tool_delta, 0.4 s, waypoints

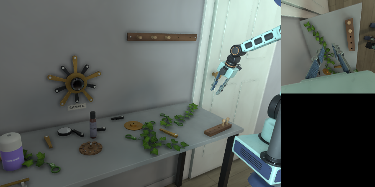R 496 384 1272, -18 93 33, 56 37 -74, 34. Base. Camera 635, 2 32 95, 100 -5 0

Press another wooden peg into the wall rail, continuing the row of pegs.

R522625600457495500500 B500500500
